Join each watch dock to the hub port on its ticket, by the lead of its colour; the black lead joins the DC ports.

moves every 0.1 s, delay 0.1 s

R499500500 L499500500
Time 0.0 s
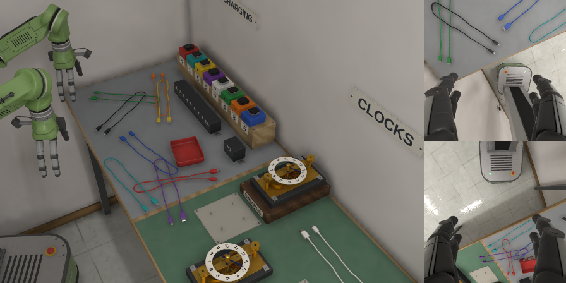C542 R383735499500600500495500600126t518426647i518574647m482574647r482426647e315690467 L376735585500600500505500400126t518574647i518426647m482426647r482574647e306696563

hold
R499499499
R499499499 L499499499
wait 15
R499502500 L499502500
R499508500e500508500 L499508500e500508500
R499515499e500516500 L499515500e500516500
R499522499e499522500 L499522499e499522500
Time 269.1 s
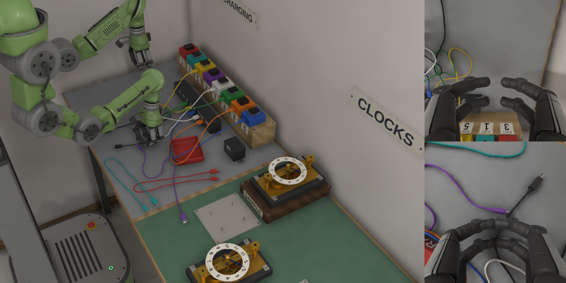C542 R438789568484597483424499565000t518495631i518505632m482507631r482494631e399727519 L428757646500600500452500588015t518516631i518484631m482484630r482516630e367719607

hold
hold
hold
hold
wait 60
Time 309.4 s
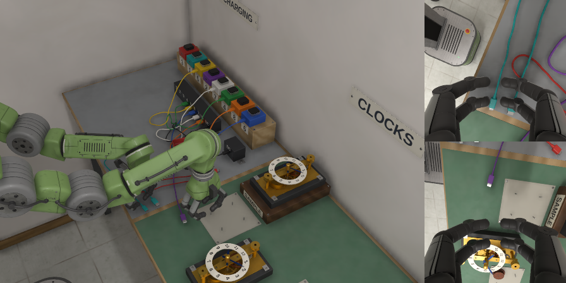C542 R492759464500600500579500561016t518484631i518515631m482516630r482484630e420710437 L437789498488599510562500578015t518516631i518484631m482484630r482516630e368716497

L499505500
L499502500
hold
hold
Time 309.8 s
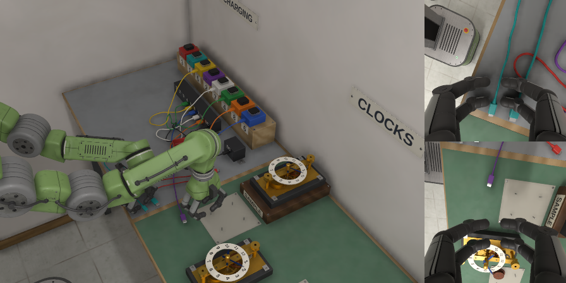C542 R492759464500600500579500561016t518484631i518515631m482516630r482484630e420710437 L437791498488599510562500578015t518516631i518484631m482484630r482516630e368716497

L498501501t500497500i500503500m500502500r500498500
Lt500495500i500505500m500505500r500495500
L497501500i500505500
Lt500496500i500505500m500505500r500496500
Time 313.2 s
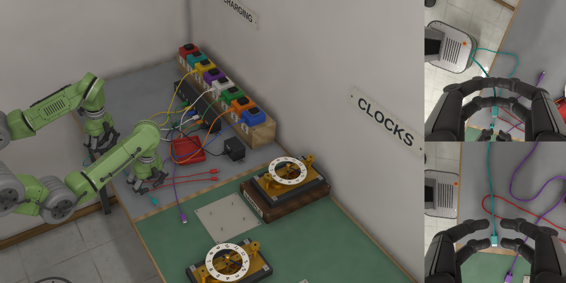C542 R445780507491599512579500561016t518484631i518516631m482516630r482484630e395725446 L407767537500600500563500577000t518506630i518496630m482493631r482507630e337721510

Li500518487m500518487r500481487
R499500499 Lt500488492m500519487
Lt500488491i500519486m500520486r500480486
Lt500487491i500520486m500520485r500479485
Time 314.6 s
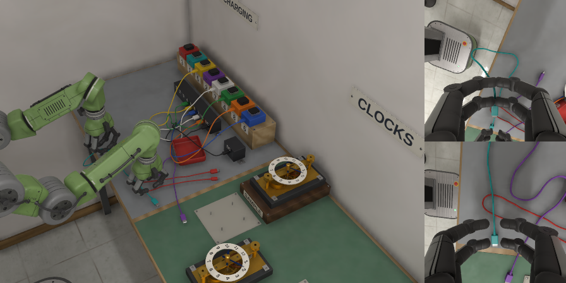C542 R445780507491599512579500561016t518484631i518516631m482516630r482484630e395725446 L407767537500600500563500577000t519506630i518496630m482493630r482507630e337721510

Li500526478
Lt501482486i500527477m500528477r500472477
Li500527476m500528476r500472476
Lt501482485m500529475r500471475
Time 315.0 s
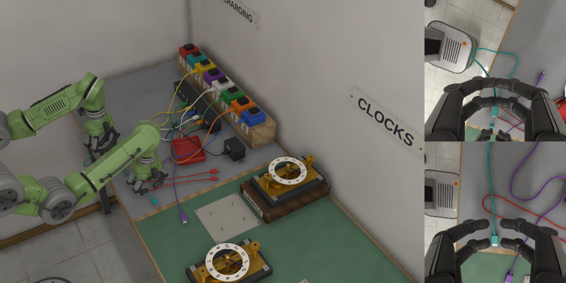C542 R445780507491599512579500561016t518484631i518516631m482516630r482484630e395725446 L407767537500600500563500577000t518505630i518496630m482493630r482507630e337721510

Lt500481485i500528475
Lt499481484i500529474m500530474r500470474
Li500529473m500530473r500470473
Lt499480483m500531472r500469472
Lt500480483i500530472
Lt501479482i500531471m500532471r500469471
Lt501479482i500531470m500532470r500468470
Lt500479481m500532469r500468469
R499501499501500501500 Li500532469m500533469r500467469
R499504499 Lt500478481i500532468m500533468r500467468
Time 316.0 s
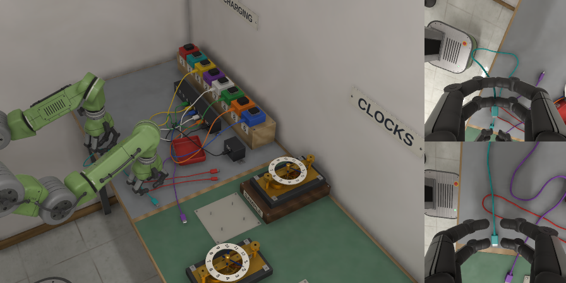C542 R445780507491599512579500561016t518484631i518516631m482516630r482484630e395725446 L407767537500600500563500577000t518505629i518496630m482493630r482507630e337721510

R500509498503500502500
R500514498504500503500
R499516497504500504500
R499516497503499503500
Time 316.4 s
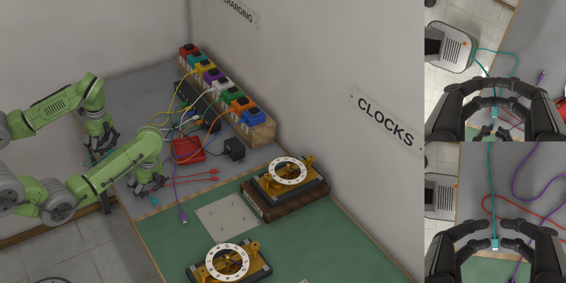C542 R445785506487598516579501561016t518484631i518516631m482516630r482484630e396726444 L407767537500600500563500577000t519505630i518496630m482493630r482507630e337721510

R499514498503499501500
R499510499 L499499499
R499505499
R500501500
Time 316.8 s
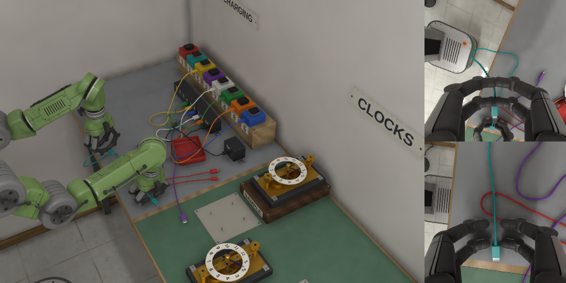C542 R445791506485597519578500562016t518484631i518516631m482516630r482484630e396726443 L407767537500600500563500577000t519505630i518496630m482493630r482507630e337721510

hold
R499501499
hold
Rr500500501
Rm500500501
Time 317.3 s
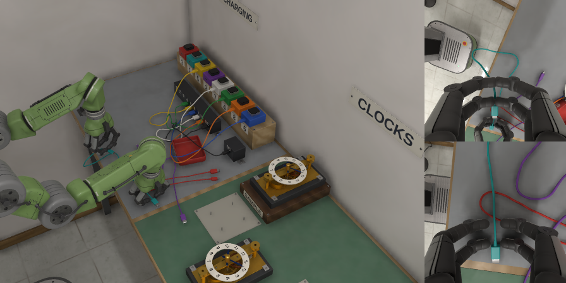C542 R445791506485597519578500562016t518484631i518516631m482516630r482484630e396726443 L407767537500600500563500577000t519505630i518496630m482493630r482507630e337721510

hold
Rt500505500i500496500m500496501r500504501 L500497501500499500500
Ri500495500m500495500r500505500 L501491505500497500500
Rt500505500i500495500m500495500r500505500 L501483511500494500500
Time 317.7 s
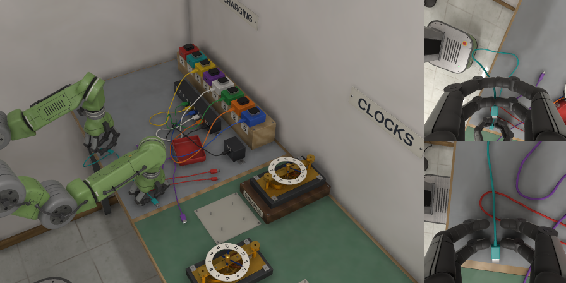C542 R445791506485597519579500562012t518486631i518514631m482515631r482485630e396726443 L407766537500600500562500578000t519505630i518496630m482493630r482507630e338720510

Rt500504500i500495500m500495500r500505500 L502474519500492500500
Rt500503500i500495500m500495500r500505500 L503466524500489500500
Rt500503500i500495500 L504459529500487500500
Rt500504500i500495500m500495501r500504501 L504455532500485500500
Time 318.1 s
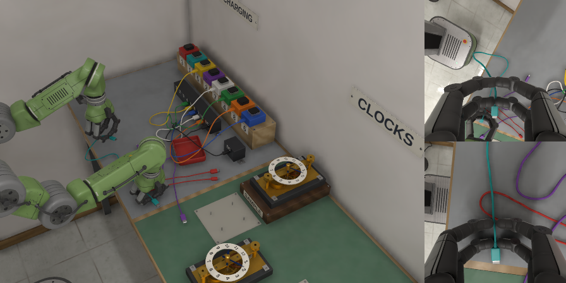C542 R445791506485597519579500562001t518491631i518508631m482509630r482491630e396726443 L409754546500600500551500586000t519505630i518496630m482493630r482507630e343713515

Rt500504500i500495500m500501500r500499500 L504454532501485500500
Rt500504500i500494500m500501500 L504457530501486500500
Rt500505499i500494499 L504461526500487500500
Rt500506498 L503468521500490500500
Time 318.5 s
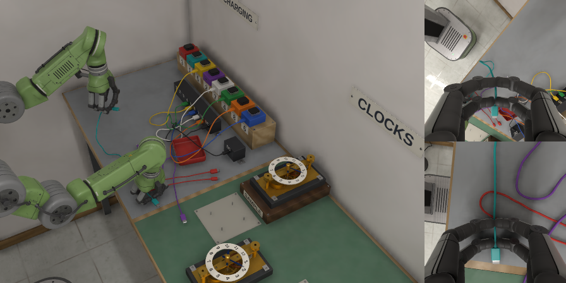C542 R445791506485597519578500562000t518493632i518506633m482509630r482491630e396726443 L411735560500600500531500595000t519505630i518496630m482493630r482507630e350698523

Rt500506499 L501477515501493500500
Rt500506495i500489493m500493497r500507497 L500486509501495500500
Rt500515488i500476481m500481488r500519488 L500493503
R499497499t500522478i500466466m500470475r500530475 Le499486500
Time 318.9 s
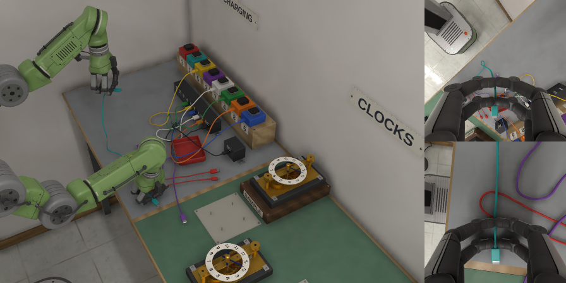C542 R445791506485597519578500562000t518495632i518505633m482508630r482491629e396726443 L412727566500600500521500598000t519505630i518496630m482493630r482507630e352692526

R499488499t500525476i500464461m500468470r500532470 Le499487499
R497476500500499500500t501523478i500465464m500470473r500530473 Le499487499
R492465501499497499500t501521481i500467469m500473477r500527477 Le499487499
R482457502497493498500t501519484i500470473m500475481r500525481 Le499487499
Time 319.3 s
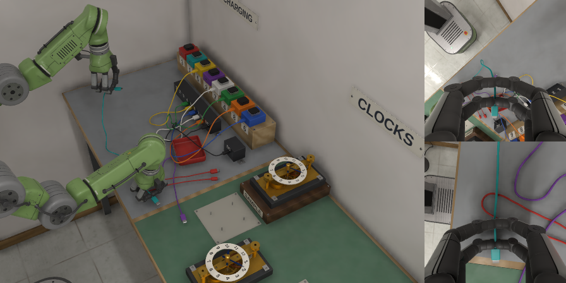C542 R444784506485597519578500563000t518496631i518504632m482506629r482493629e395726443 L412727566500600500521500598000t519505630i518496630m482493630r482507630e352692526

R469455505496486497500t500517486i500473477m500478484r500522484 Le499487499
R459456507495481496500t500515488i500475481m500481487r500519487 Le499487499
R453458507495479495500t500513491i500479485m500484490r500516490 Le499487499
R453461507495479495500t499510493i500482488m500488493r500512493 Le499487499
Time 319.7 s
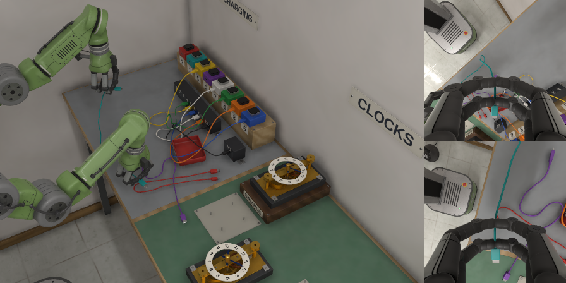C542 R431765508488599511563499578000t519495631i518504632m482506629r482493629e389725446 L412727566500600500521500598000t519505630i518496630m482493630r482507630e352692526

R458466507496481495500t499508495i500486491m500492495r500509495 Le499487499
R462469506497483496500t500506496i500490494m500495497r500505497 Le499487499
R464471504497484496500t500505497i500491495m500497498r500503498 Le499487499
R465471504498484495500
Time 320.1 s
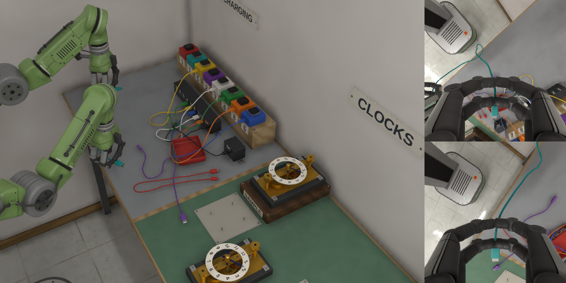C542 R413751511494600503539500592000t518494632i518505632m482507630r482493630e380715446 L412727566500600500521500598000t519505630i518496630m482493630r482507630e352692526

R471475503498487496500t500506496i500490494m500496497r500504497
R479481502499491497500i500489493m500495497r500506497
R488489501500494499500t500507495m500494496r500506496
Rt500508495i500488492m500493496r500507496
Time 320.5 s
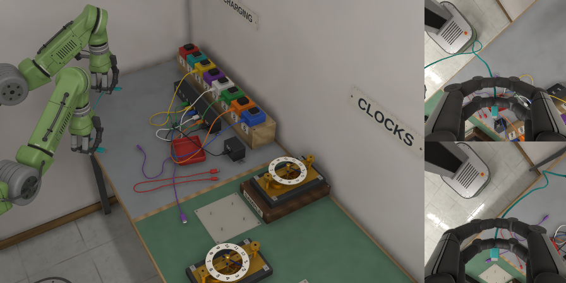C542 R402742512500600500523500597000t518494632i518505633m482507630r482492630e376707446 L412727566500600500521500598000t519505630i518496630m482493630r482507630e352692526

Ri500487491m500492495r500508495
R500499499t500509494i500486491r500509495
Ri500485490m500491494r500510494
Rt500510494m500490494
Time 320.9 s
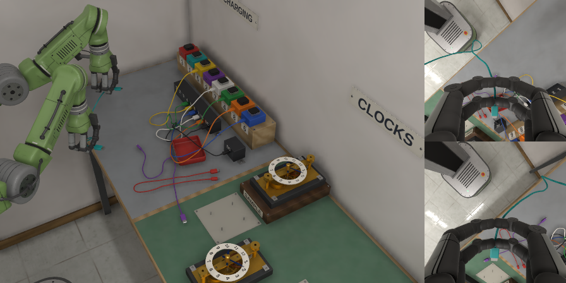C542 R402742513499600500522500598000t518494631i518505632m482507630r482492630e376707446 L412727566500600500521500598000t519505630i518496630m482493630r482507630e352692526

Rt500510493i500484489m500489493r500511493
Ri500483489r500512493 L499499498
Rt500511492i500482487m500488492r500512492e500492499 L499499498e498486498
Rm500487492r500513492 Le498486499
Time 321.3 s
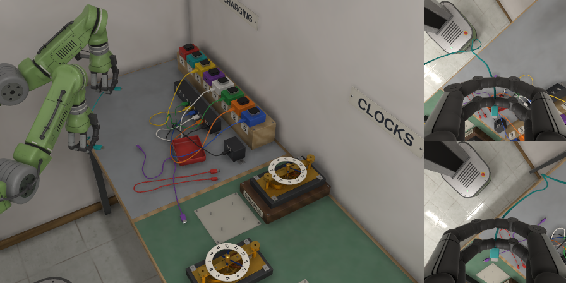C542 R402742513499600500522500598000t518495631i518505632m482507630r482493630e376706445 L412727566500600500521500598000t519505630i518496630m482493630r482507630e352692526

Rt500512492i500481486m500486491r500514491 Le498486499
Ri500480486 Le498486499
Rt500513491i500480485m500485490r500515490
Ri500479484m500484489r500516489
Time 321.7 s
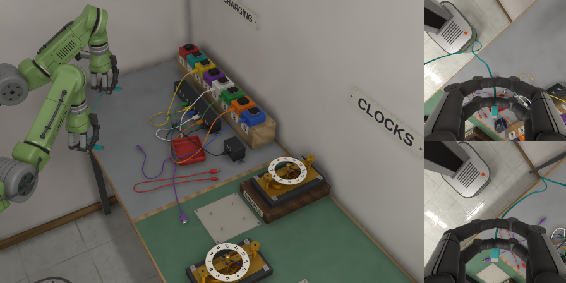C542 R402742513499600500522500598000t518495631i518505632m482507630r482493630e375705445 L412727566500600500521500598000t519505630i518496630m482493630r482507630e352692526

Rt501514490i500478484m500483489r500517489
Ri500478483m500483488r500517488
Rt500514489i500477482m500482487r500518487
Rt500515489i500476482r500519487
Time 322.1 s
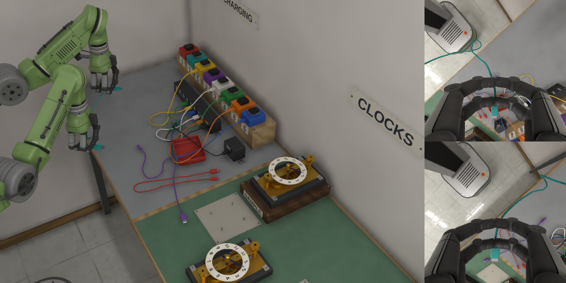C542 R402742513499600500522500598000t519495631i518505632m482507630r482493630e375705445 L412727566500600500521500598000t519505630i518496630m482493630r482507630e352692526

Rt500515488i500476481m500481486r500519486
Rt500516488i500475480m500480485r500520485 B502502500
B509509500
Rt500517487i500474479m500479484r500521484 B520520500
